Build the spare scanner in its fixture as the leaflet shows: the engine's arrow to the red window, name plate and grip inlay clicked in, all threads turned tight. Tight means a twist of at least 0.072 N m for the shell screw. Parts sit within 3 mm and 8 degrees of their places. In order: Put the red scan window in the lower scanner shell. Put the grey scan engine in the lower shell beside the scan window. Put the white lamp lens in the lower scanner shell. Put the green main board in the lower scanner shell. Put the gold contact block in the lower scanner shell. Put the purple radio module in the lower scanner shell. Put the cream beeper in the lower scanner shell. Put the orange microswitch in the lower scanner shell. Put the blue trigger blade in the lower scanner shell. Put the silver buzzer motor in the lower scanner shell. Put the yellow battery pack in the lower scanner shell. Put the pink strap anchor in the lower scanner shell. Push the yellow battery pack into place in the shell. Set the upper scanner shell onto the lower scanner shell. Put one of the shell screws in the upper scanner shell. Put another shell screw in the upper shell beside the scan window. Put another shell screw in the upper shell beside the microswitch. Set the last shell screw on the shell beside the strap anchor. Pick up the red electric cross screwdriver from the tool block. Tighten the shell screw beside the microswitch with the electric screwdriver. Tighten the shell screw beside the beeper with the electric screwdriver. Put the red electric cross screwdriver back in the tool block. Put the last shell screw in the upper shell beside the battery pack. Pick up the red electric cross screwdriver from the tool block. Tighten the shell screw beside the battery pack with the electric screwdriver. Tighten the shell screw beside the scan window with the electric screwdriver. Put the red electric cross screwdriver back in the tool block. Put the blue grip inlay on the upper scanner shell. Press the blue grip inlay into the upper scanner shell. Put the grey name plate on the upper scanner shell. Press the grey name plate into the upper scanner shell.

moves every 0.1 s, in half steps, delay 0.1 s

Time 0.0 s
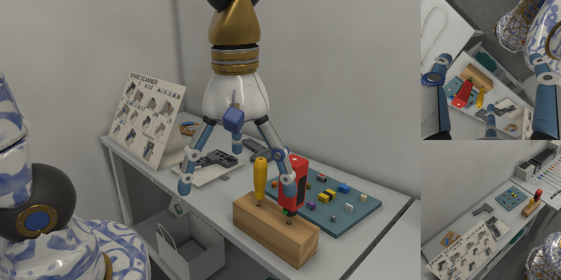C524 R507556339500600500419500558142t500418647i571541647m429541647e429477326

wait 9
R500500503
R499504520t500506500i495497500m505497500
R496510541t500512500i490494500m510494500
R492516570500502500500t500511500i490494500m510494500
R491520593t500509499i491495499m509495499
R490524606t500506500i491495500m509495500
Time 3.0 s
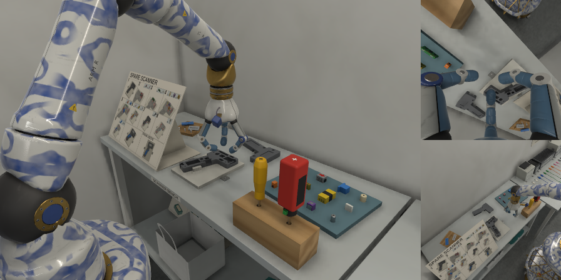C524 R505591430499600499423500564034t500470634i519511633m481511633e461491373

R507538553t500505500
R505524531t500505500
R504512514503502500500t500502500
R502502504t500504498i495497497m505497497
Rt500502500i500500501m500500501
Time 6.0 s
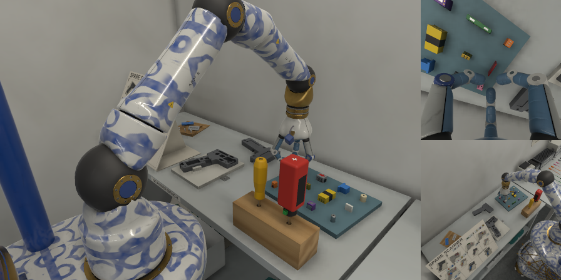C524 R556608436500600500443500582022t500481632i516509633m484509633e503504391

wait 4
R501498498
hold
hold
hold
Rt500511505i491495502m509495502
hold
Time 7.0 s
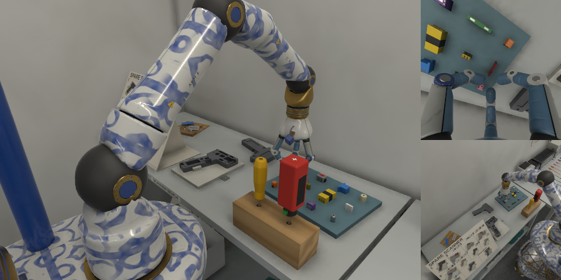C524 R556608436500600500443500582022t500481632i516509633m484509633e503503391

Rt500509504i491495502m509495502
Rt500502502i494497502m506497502
Rt500499502i497499504m503499504
Rt500499502i500500505m500500505
Rt500499502i502501505m498501505
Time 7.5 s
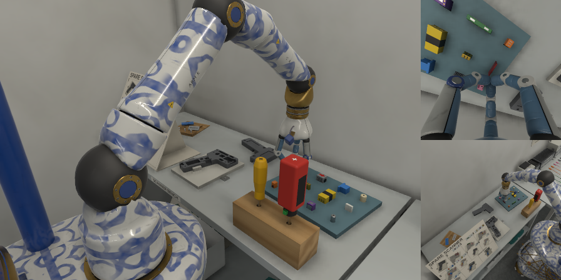C524 R556608436500600500443500582002t500490638i507504637m493504637e503503391

Ri504502505m496502505
Rt500499501i505503505m495503505
Rt500499501i504502504m496502504
Rt500497503
Rt500496504
Rt500495505
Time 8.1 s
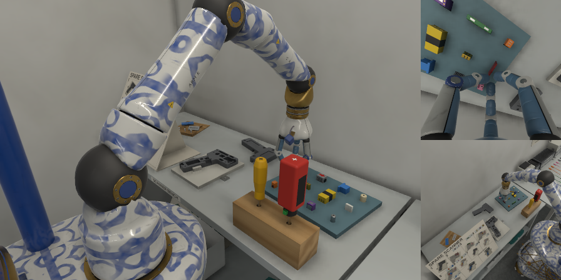C524 R556608436500600500443500582016t500483646i513507646m487507646e503503391

Rt500496503
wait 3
R496512503
R492526503
R492534503
R496536500
R499526497
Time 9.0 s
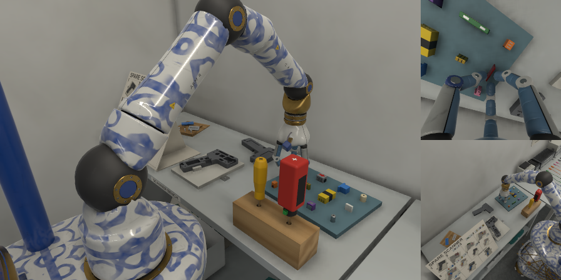C524 R555614436500600500443500582016t500483646i513507646m487507646e504505392

R503514495
hold
R501502498i500500501
Rm500500501
Rm500499501
Rt500503501
Rt500504500i500498499m500498500
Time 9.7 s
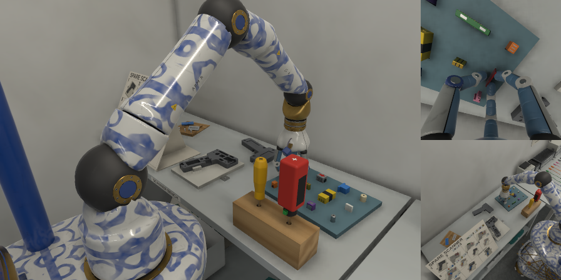C524 R555617436500600500443500582016t500483646i513508647m487508647e505507393

Rt500504500
Rt500504500i501498499m499497499
Rt500504500i501498499m498498499
Rt500505499
Rt500506498
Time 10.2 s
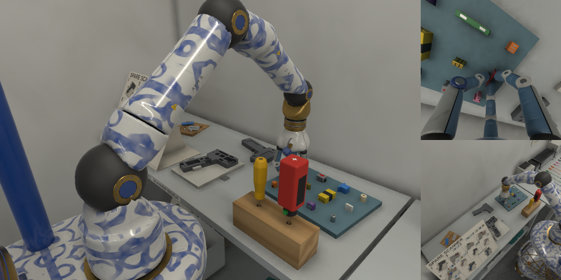C524 R555617436500600500443500582012t500489647i514508646m486507647e505507393

hold
hold
Rt500506498i499500501m502500500
Ri497499500m503499500
Rm503499500
R500500500t500507498i498497500
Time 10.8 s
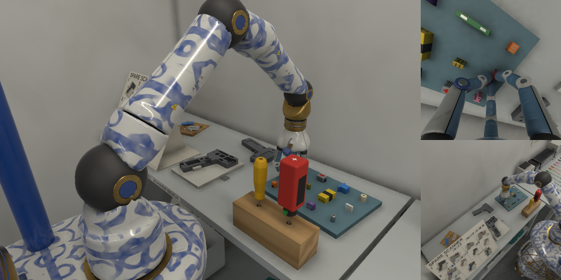C524 R555617436500600500443500582010t500493646i513509647m486509647e505507393

R500498500t500507497i499496499m502496499
R500484500t500507496i499494498m501494498
R497466501
R484446510
R465434521500498500500t500502498i501499499m499498499
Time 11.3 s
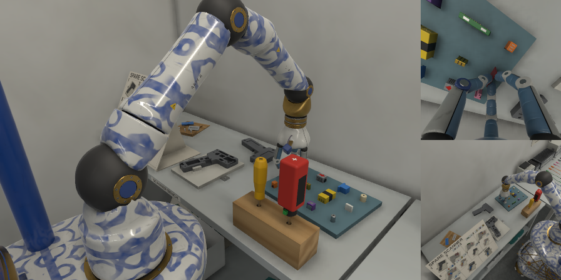C524 R555613436500600500443500582009t500494646i513509647m487509647e504505392

R441448533500496500500i501498499
R425472543500494500500t500504497i501497499m499497499
R420486550500494500500t500506497i501496500m499495500
R416490548499496502500t500507496i501495500
R416488548499496502500t500508496i500495500m500495499
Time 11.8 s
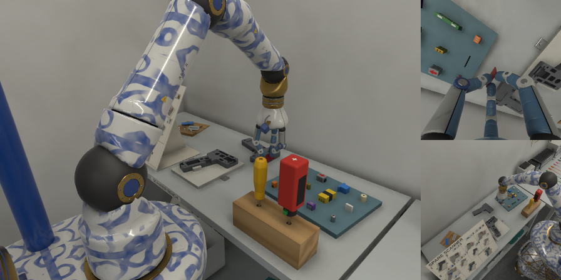C524 R539602445500600501440500580010t500493645i513509646m486509646e493498392

R419490547500494500500
R419492547500494500500
R422496544499494502500
R446516533
R471536519e488514523
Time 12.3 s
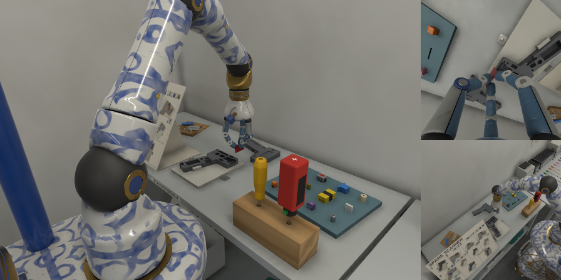C524 R516600459500600500436500577009t500494645i513508647m486508646e483497398

R488538507
R496526500
R501512498
R501504498
hold
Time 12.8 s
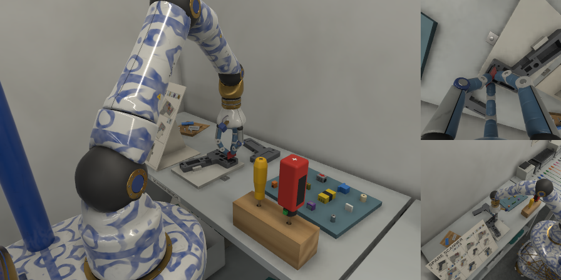C524 R513607461500600500436500577009t500494645i513508647m486508646e483499401

hold
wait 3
R500502500497498501500
R501504503496498503500
R501504503496498504500
R500504500495498506500
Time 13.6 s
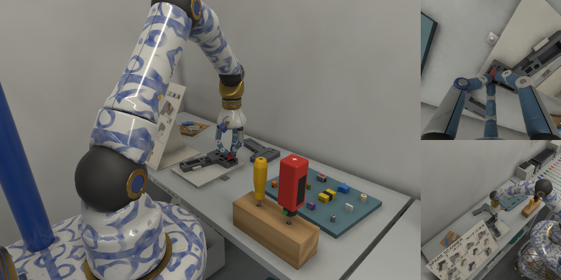C524 R513608461499600498435500576009t500494645i513508647m486508646e484500402

R500506500493498505500
R502506501494498504500
R502504501
R500506500499500502500
R502506501
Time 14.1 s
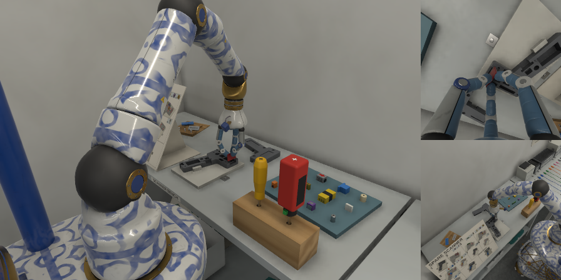C524 R513609461495600494434502575009t500494645i513508647m486508646e486503404

R502504501
R500504500
R500504500
R500502500
hold
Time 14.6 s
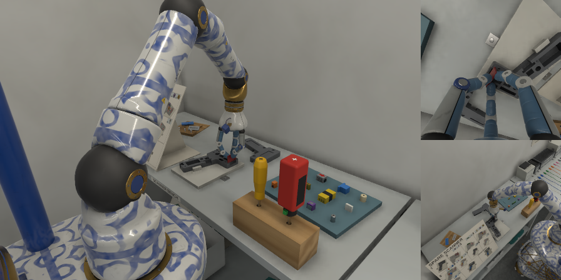C524 R513611461494600493434501575009t500494645i513508647m486508646e486504405

hold
R500504500
R500510500
R500512500
R500510500
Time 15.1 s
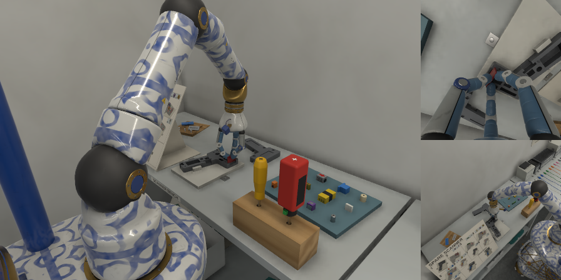C524 R513612461494600493434501575009t500494645i513508647m486508646e486504405

R500506500
hold
hold
Rt500497499i503501499m498501500
Ri503500500m497501501
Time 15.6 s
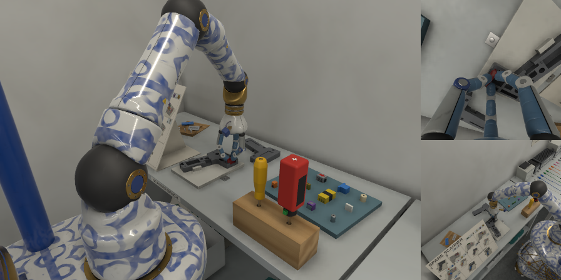C524 R513614461494600493434501575010t500493645i514509647m486508646e487505405

Rt500497500m496501501
Rt500496500i503499500
Ri501500500
Rt500496500i499500500
Rt500496501m499500500
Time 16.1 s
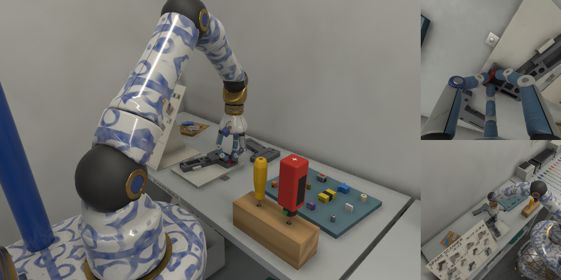C524 R513613461494600493434501575017t500488645i517508647m484509647e487505405

Rm501500500
Rm502500499
Rm503500499
hold
Rt500499500m501500500
R500496500t500498498i503502492m496502493
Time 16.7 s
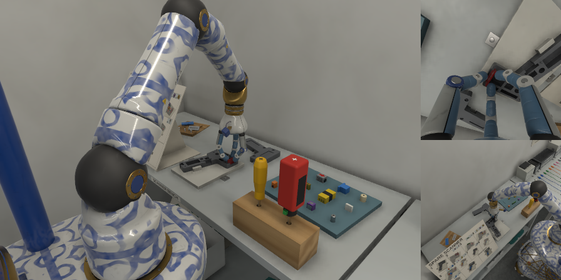C524 R513614461494600493434501575017t500484646i515508647m486509646e487505405

R501482498t500494490i508505489m491504489
R506468496t500492488i507504489m492504489
R535466484501502498500t500493490i505503492m495502492
R566472470501504498500
R586486462503504499500t500499498
